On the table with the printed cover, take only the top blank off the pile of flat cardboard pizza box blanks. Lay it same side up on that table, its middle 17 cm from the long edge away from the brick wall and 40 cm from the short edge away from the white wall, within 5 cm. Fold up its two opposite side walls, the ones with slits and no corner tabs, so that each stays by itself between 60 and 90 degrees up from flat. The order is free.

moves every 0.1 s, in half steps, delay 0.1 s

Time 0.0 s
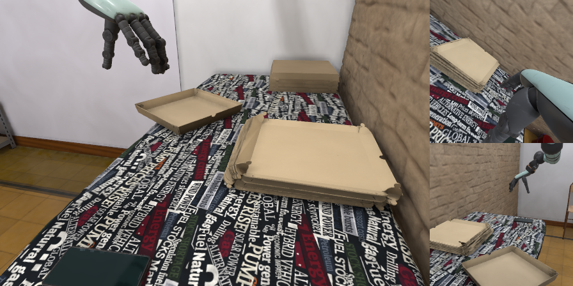C528 R464523381500600500596500473096t515488623i526605624m505606625r484606622l460602603e432456451

hold
B503496500
B509486500
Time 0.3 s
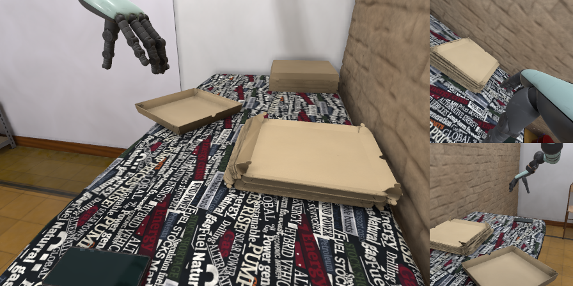C528 R464523381500600500596500473096t515488623i526605624m505606625r484606622l460602603e432456451

B517474500
B524463500
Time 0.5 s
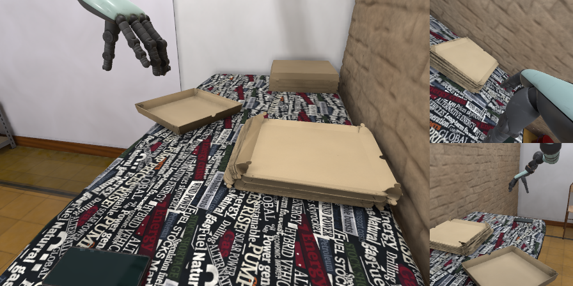C528 R465523377500600500596500473096t515488623i526605624m505606625r484606622l460602603e433456448

B529456500
B530454500
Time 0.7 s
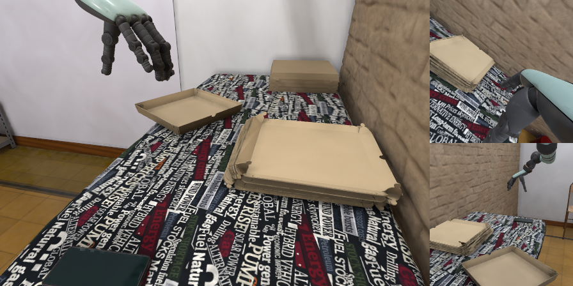C528 R468523366500600500596500473096t515488623i526605624m505606625r484606622l460602603e435456439

B529456500
B525462500
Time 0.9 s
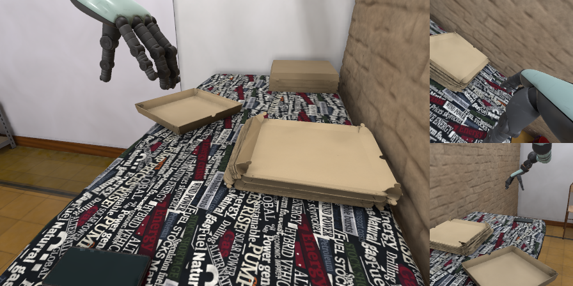C528 R472523354500600500596500473096t515488623i526605624m505606625r484606622l460602603e439456427

B518472500
B510485500
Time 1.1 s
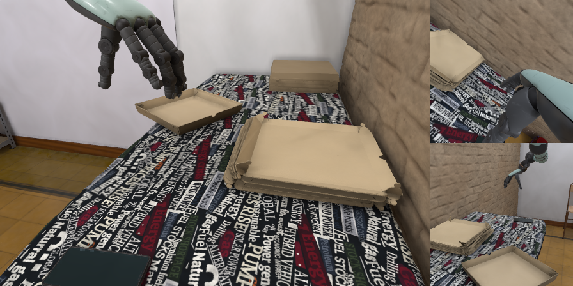C528 R475523345500600500596500473096t515488623i526605624m505606625r484606622l460602603e442456417

hold
hold
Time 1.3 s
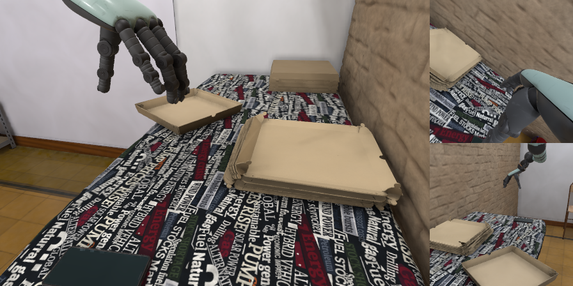C528 R476523342500600500596500473096t515488623i526605624m505606625r484606622l460602603e444456412

hold
hold
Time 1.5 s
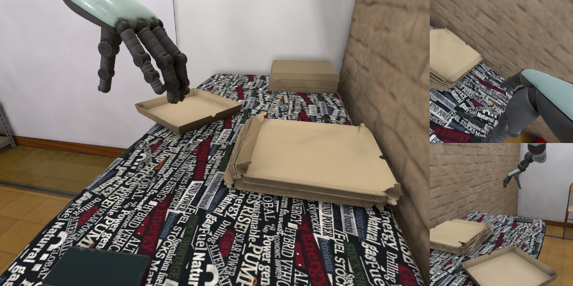C528 R476523343500600500596500473096t515488623i526605624m505606625r484606622l460602603e444456412

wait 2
Rr500499500
Rr502482501l501495503
Rr504452489l507468506
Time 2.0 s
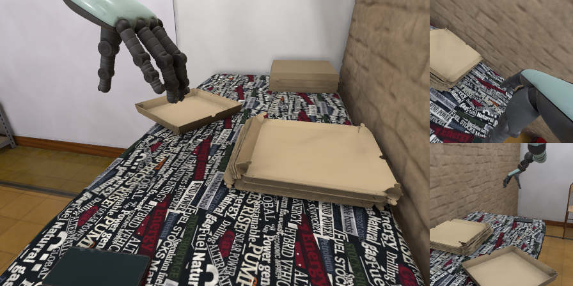C528 R476523343500600500596500473096t515488623i526605624m505606625r484606622l460602603e444456413

Rr505438461l512441488
Rr503458450l511445461
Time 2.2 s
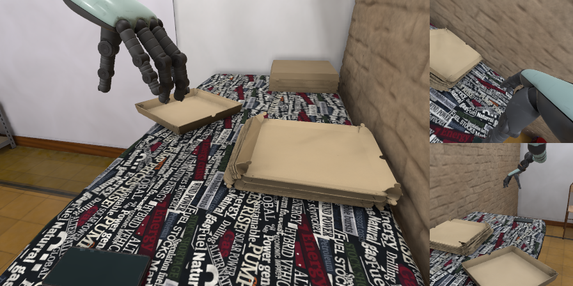C528 R476523343500600500596500473096t515488623i526605624m505606625r486583622l463591608e444456413

Rr501484458l505471452
Rr500497484
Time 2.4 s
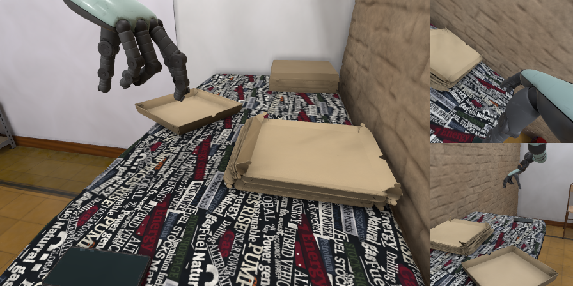C528 R476523343500600500596500473096t515488623i526605624m505606625r489542586l473543591e444456413

Rr500499493l500500491
R502500501500502500500t500501500i500499500m500499500r500500497l500500497
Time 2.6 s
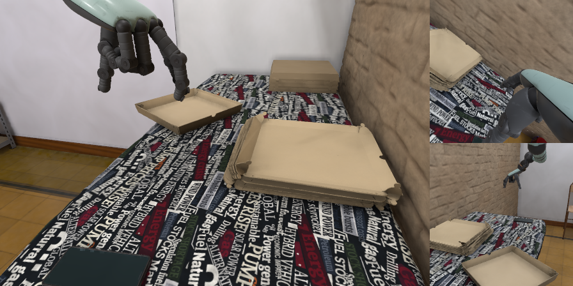C528 R476523343500600500596500473096t515488623i526605624m505606625r489540569l473537562e444456413

R528500509500516500500t500504501i500496501m500495500
R559500518500534500500t500508501i499493501m500492500
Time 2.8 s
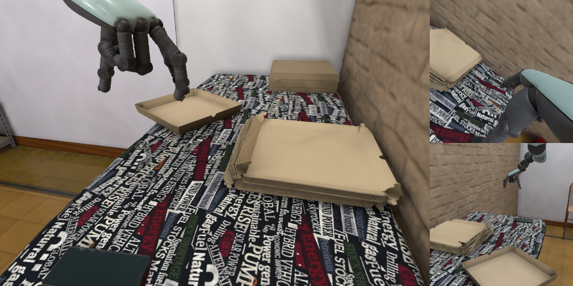C528 R476523343500600500596500473096t515488623i526605625m505606625r489540567l473537561e444456413

R579500527502544501500t500510501i499491501m500490500
R583498526501548502500t500511500i499490500m500489500
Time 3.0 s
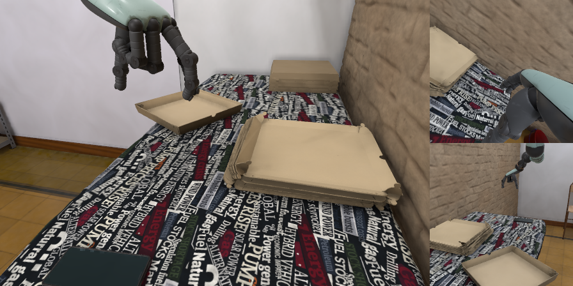C528 R482523344500600500592500461094t515492624i525601625m505602625r489540566l473537560e448460420

R580498525500546500500t500510500i499490500m500489500
R576498526500544500500t500510500i499490500m500489500
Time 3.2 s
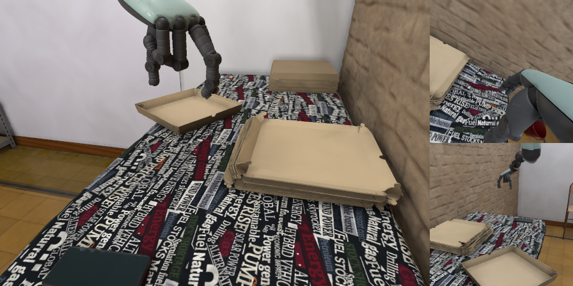C528 R491522347499600501583501445080t515499624i525594626m505595625r489540566l473537559e454465430

R569496522498542501500t500511500i499490500m500489500
R562498521498536501500t500511500i499490500m500489500
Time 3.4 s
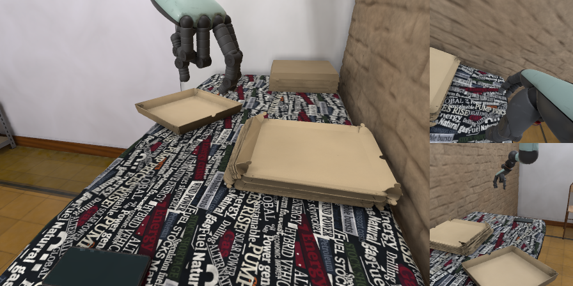C528 R500522350500600502573502431067t515505624i524588626m505588625r489540566l473537559e457467439

R556498519498534501500t500511500i499490500m500490500
R555498517500532500500t500503500i500496500m500495500
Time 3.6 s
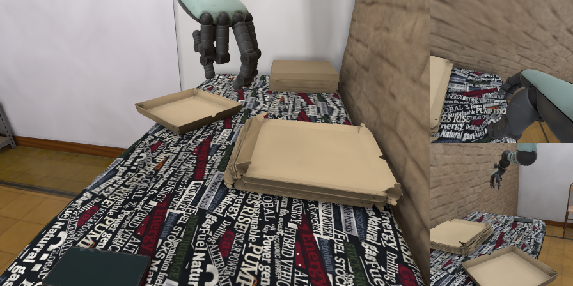C528 R507522353500600502562502422053t515512624i524581626m505581625r489540566l473537559e459469446

R554500520500532500500t500503500i500496500m500497500
R554498515499532502500t500499500
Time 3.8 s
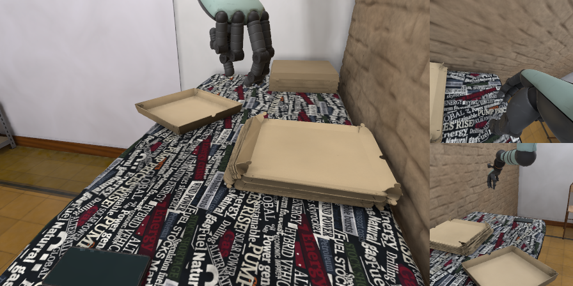C528 R513522355500600503552502415043t515517624i523576626m505575625r489540566l473537559e460469449

R556500519501532502500t500508499i499494499m500495499r500500499l500501499
R557500517501532502500t500501500i500499500m500499500r500501500l500501500
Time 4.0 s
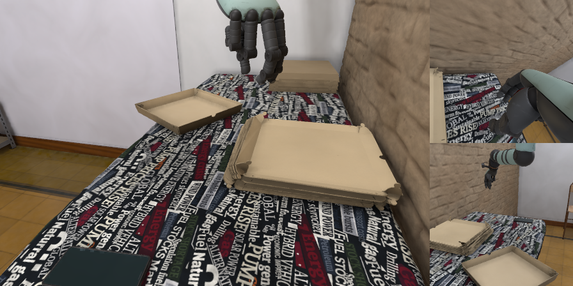C528 R519521357500600502541502409042t515517624i523575626m505575625r489540566l473537559e463469450

R561500518501536502500t500503500i500498500m500498500r500501500
R566498520501538502500t500499500i500502500m500502500r500500501l500500501
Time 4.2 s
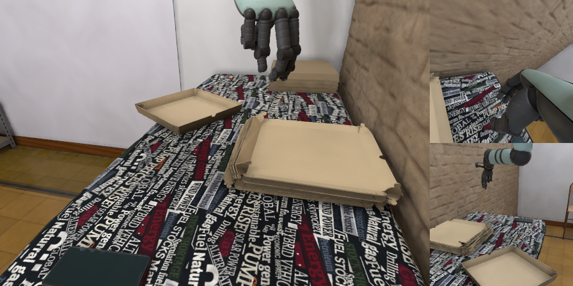C528 R525521359501600503529503404036t515521624i523572625m505572625r489540566l473538559e467468448

R571498523501540502500
R578500525501546502500t500499500
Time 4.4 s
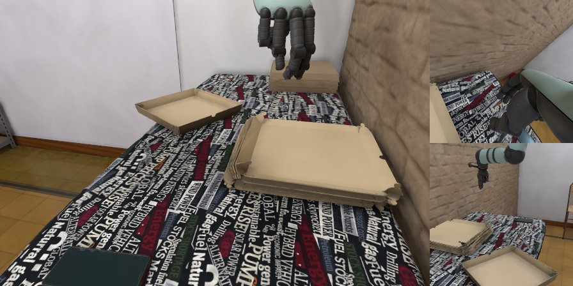C528 R532521361501600503514503401037t515521624i523572626m505572625r489541566l473538559e475467445

R584498523501548502500
R581496522501544504500
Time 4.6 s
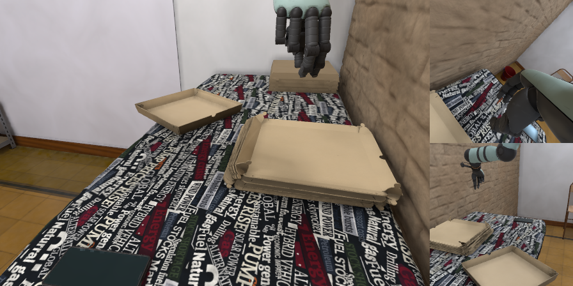C528 R541521364502600503497503400039t515520624i523574625m505574625r489540567l473538560e486463443

R564496519501536504500
R532496509501518502500
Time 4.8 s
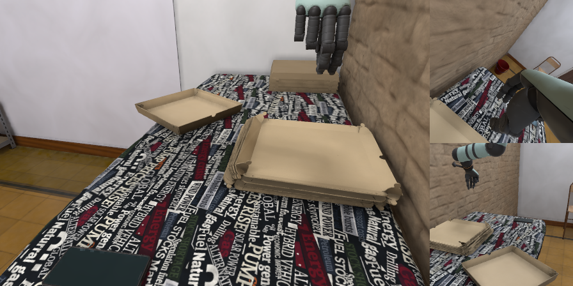C528 R550521367501600503480503402039t515520624i523574625m505574625r489540567l473538560e499457440

hold
hold
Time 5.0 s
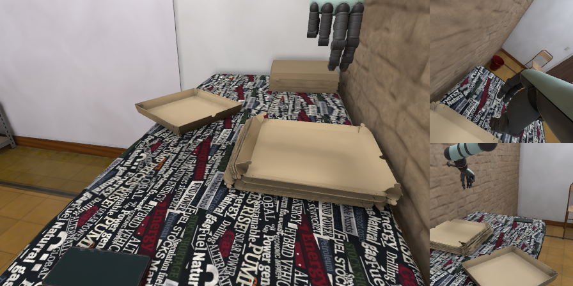C528 R554521368501600503472503404039t515520624i523574625m505574625r489540567l473538560e506452439

hold
hold
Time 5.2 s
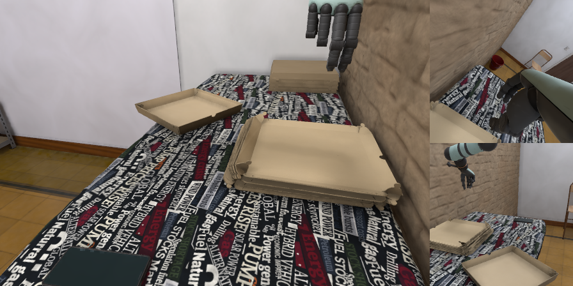C528 R554521368501600503472503404039t515520624i523574625m505574625r489540567l473538560e506452439

R500500500
R500504500
R500512500e502512499
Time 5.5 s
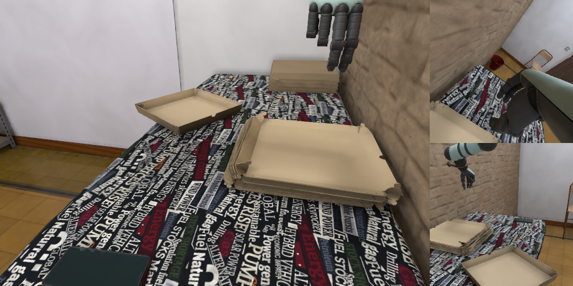C528 R554521368501600503472503404039t515520624i523574625m505574625r489540567l473538560e506452439

R500524500e502526499
R500534500e502536499
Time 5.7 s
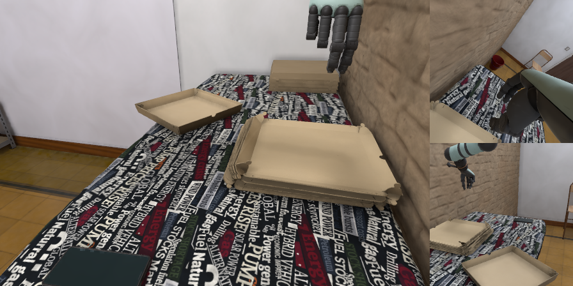C528 R554522368501600503472503404039t515520624i523574625m505574625r489540567l473538560e506453438

R500540500e500540500
R500550500e500540500
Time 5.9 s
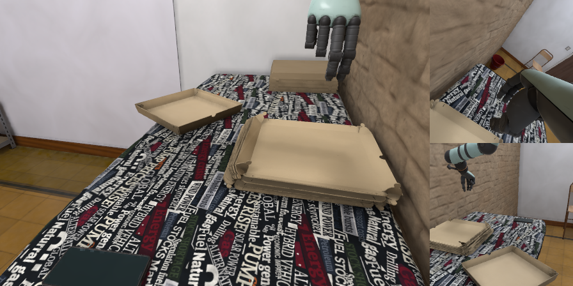C528 R554526368501600503472503404039t515520624i523574625m505574625r489540567l473538560e506457438

R500550500e500540500
R500542500e500540500
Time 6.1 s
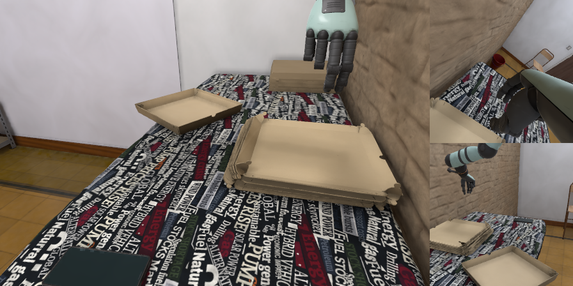C528 R554532368501600503472503404039t515520624i523574625m505574625r489540567l473538560e506462438

R500538500e500540500
R500538500e500540500
